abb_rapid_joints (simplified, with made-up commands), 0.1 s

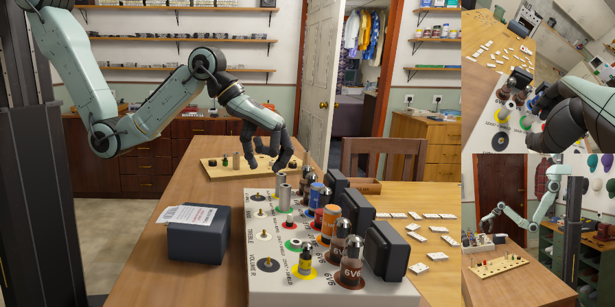R joints -3 20 112 1 -91 -1, 669 55 161, 6 0 -100, 99 8 6, 35, tips 20 29 148, 30 83 150, 8 84 149, -13 48 80. Torso joints 720. Base. Camera 863 -609 388, -38 88 -29, 92 40 1
MoveAbsJ [-3.1,19.9,111.6,0.9,-91.1,-1.4], v10, fine, tool0;
g_MoveTo 35.0;
Set_thumb [19.6,29.1,148.4];
Set_index [30.5,82.8,149.6];
Set_middle [7.7,83.5,149.3];
Set_ring [-13.3,48.1,79.6];
Set_torso [719.9];
Set_base [0.0,0.0,0.0];

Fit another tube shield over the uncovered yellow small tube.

MoveAbsJ [-7.4,17.5,115.3,1.8,-93.0,-1.7], v400, fine, tool0;
Set_thumb [19.8,29.2,148.3];
Set_index [31.0,83.0,149.7];
Set_middle [7.7,83.6,149.3];
Set_ring [-13.2,48.1,79.7];
